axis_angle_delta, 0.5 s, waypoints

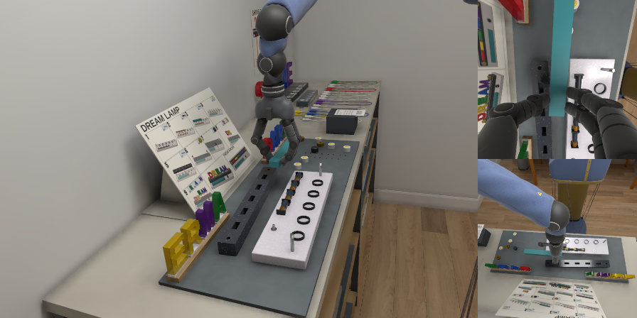R 674 -111 974, 0 -1 -100, -100 3 0, 23, tips 0 -23 176, 15 23 178, -15 23 177. Base. Camera 372 836 1392, 37 -84 -39, -92 -37 -9

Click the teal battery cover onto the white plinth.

position: -4.7 12.6 -0.4; rotation: 0.05 0.05 1.00 2.6; gripper: 0.9; thumb: 0.0 2.5 -1.1; index: 0.0 -2.3 -1.0; middle: 0.0 -2.1 -0.9
